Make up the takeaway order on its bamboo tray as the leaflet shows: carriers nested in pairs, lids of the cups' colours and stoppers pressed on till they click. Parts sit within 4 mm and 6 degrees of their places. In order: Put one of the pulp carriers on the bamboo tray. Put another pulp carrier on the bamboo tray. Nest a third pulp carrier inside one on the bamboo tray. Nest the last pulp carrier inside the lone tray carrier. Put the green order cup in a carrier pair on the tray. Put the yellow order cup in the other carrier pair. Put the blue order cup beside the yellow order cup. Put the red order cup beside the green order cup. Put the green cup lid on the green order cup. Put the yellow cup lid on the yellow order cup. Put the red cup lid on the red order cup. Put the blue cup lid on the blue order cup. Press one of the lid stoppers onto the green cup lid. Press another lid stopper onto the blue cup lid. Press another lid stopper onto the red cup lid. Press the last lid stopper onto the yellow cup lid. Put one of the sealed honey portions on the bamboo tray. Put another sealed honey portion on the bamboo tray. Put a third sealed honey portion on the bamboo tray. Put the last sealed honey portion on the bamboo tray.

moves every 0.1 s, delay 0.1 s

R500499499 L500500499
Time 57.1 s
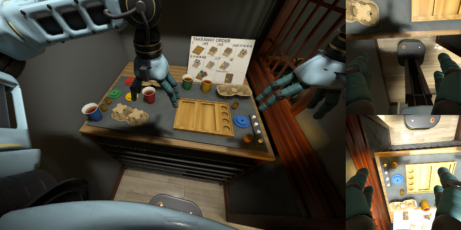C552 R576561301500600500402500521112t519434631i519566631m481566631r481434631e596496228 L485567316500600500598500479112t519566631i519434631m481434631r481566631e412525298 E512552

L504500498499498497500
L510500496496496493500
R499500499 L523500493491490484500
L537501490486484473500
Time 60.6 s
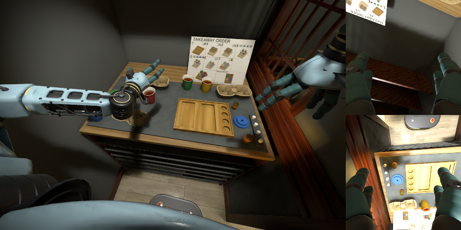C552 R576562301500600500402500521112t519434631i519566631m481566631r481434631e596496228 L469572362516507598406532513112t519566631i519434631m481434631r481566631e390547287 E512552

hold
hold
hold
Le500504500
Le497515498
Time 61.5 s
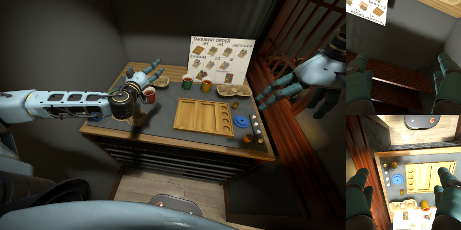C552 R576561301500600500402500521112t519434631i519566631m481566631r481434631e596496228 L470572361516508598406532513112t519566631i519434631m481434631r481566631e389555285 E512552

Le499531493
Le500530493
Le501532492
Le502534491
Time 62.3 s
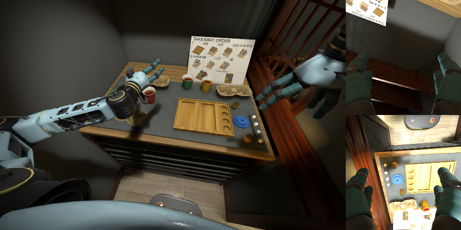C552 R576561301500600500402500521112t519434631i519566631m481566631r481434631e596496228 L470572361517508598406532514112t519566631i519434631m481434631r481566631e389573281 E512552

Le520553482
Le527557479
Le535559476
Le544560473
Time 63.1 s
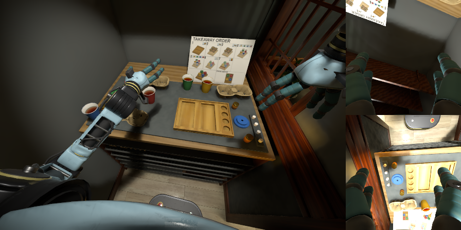C552 R576561301500600500402500521112t519434631i519566631m481566631r481434631e596496228 L470572362517508598406532514112t519566631i519434631m481434631r481566631e411609266 E512552

hold
hold
hold
hold
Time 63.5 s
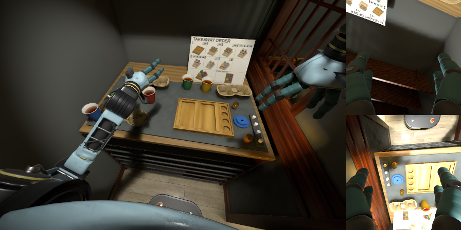C552 R576561301500600500402500521112t519434631i519566631m481566631r481434631e596496228 L469572362516507598406532513112t519566631i519434631m481434631r481566631e414611265 E512552

R500498498 L500498499
R500492498e500492501 L500492499e501492500
R500483499e500483501 L499483499e500483500
R500475499e500475501 L499475499e500475501
R499472499e500472501 L499471498e500472501
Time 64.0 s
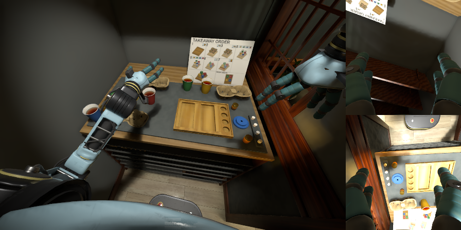C552 R576561301500600500402500521112t519434631i519566631m481566631r481434631e596496228 L469572362516507598406532513112t519566631i519434631m481434631r481566631e414611265 E512552

R499473498e500473501 L500473498e500473500
R499481499e500480501 L500481499e501480500
R500490499 L500490499
R500496499
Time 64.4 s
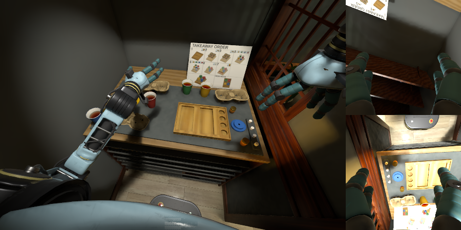C552 R576562301500600500402500521112t519434631i519566631m481566631r481434631e596496228 L469572362516507598406532513112t519566631i519434631m481434631r481566631e414611265 E512552

hold
hold
B500501500
B500509502
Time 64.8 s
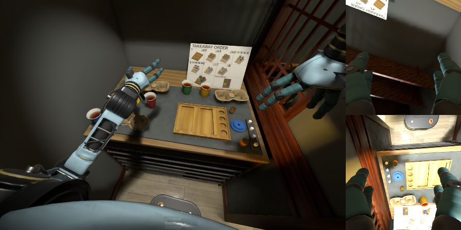C552 R576562301500600500402500521112t519434631i519566631m481566631r481434631e596496228 L469572362516507598406532513112t519566631i519434631m481434631r481566631e413611265 E512552

B499523504
B499537507
B499547509
B498553510
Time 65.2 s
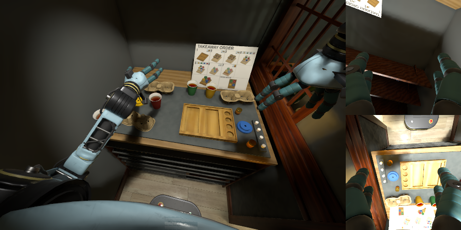C552 R575562302500600500402500521112t519434631i519566631m481566631r481434631e594495229 L468572362516507598406532513112t519566631i519434631m481434631r481566631e411611265 E512552

B498553509
B499547508
B499536507
B499522504
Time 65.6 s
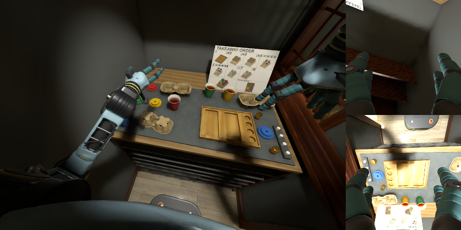C552 R576561301501600500402501521112t519434631i519566631m481566631r481434631e598496227 L470572361516507598406533513112t519566631i519434631m481434631r481566631e416611264 E512552

hold
hold
hold
hold
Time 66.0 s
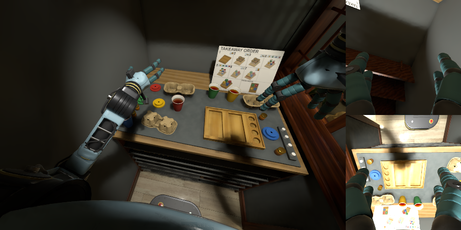C552 R576562301500600500402500521112t519434631i519566631m481566631r481434631e595496228 L470572362516507598406532513112t519566631i519434631m481434631r481566631e413611265 E512552

hold
hold
hold
hold
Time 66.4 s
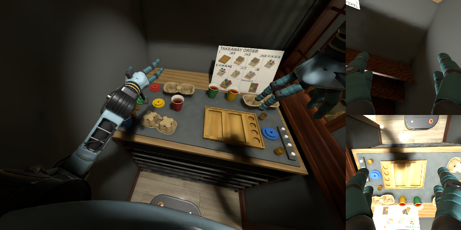C552 R576561301500600500402500521112t519434631i519566631m481566631r481434631e596496228 L470572362516507598406532513112t519566631i519434631m481434631r481566631e414611264 E512552

hold
hold
hold
hold
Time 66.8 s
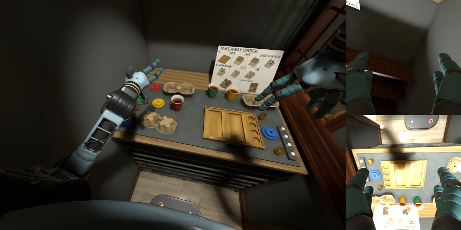C552 R576561301500600500402500521112t519434631i519566631m481566631r481434631e596496228 L469572362516507598406532513112t519566631i519434631m481434631r481566631e413611265 E512552

R498499502504500504500e512508498
R498498505509500510500
R497497512517499521500
R496496519525499531500
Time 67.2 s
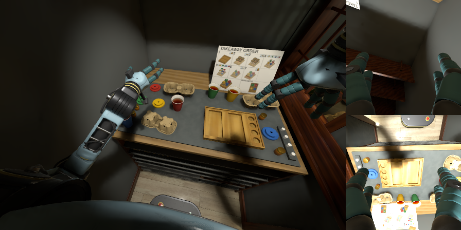C552 R575561303491599508403489520112t519434631i519566631m481566631r481434631e602499225 L470572362516507598406532513112t519566631i519434631m481434631r481566631e414611264 E512552

R495495525533500540500
R495493530539502545500
R497491534543506546500
R499488537545511546500
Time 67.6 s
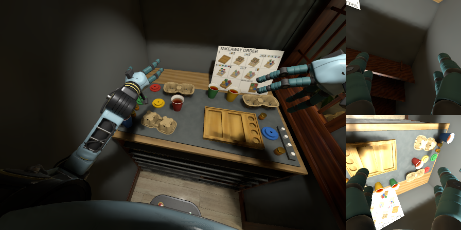C552 R572559314450576542419442508112t519434631i519566631m481566631r481434631e618520216 L469572362516507598406532513112t519566631i519434631m481434631r481566631e413611265 E512552

R501490539544518545500
R502492539540523543500
R500496530529522533500
R498501520518517523500
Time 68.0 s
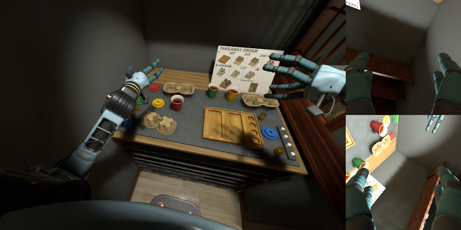C552 R573556326439523576453413489112t519434631i519566631m481566631r481434631e626550211 L469572362516507598406532513112t519566631i519434631m481434631r481566631e413611265 E512552

R497504512509513514500
R497506508505510510500
R497506506503509508500
R497506506503508508500
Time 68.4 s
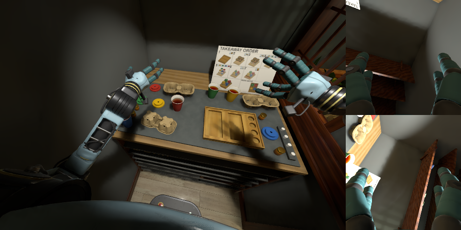C552 R573557331447508585464408487112t519434631i519566631m481566631r481434631e626555211 L469572362516507598406532513112t519566631i519434631m481434631r481566631e413611265 E512552

R496506506502507508500e501504507
R495506505502506507500e501497507 Le500500501
R495504503501505505500e502494506
Re502494503
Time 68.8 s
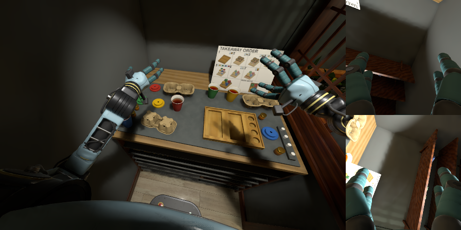C552 R571559333453502588470405487112t519434631i519566631m481566631r481434631e626555213 L469572362516507598406532513112t519566631i519434631m481434631r481566631e413611265 E512552

hold
hold
hold
hold
